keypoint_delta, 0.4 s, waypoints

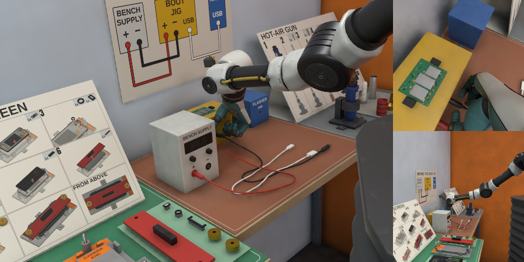R 15 476 1048, -56 83 -9, 62 48 62, 15, tips 17 25 106, 17 68 108, 7 44 74, -10 40 66, -21 39 60. Base. Camera 514, -4 40 92, 100 9 0

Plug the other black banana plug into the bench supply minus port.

R528465473502503514505501511t500500500i500500500m500500500r500500500l500500500 B500500500
